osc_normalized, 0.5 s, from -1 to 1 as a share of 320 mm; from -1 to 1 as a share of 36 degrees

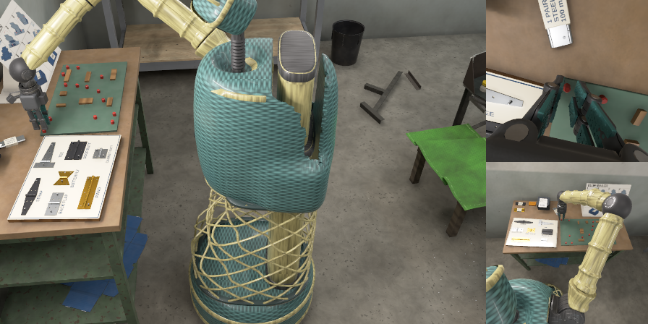R 804 -110 54, -1 0 -100, 7 -100 0, 20. Base. Camera -41 1354 1208, 4 -74 -67, -100 -5 0

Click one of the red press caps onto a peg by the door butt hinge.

[0.000, 0.000, -0.048, 0.000, 0.000, 0.000, 0.75, 0.000, 0.000, 0.000]
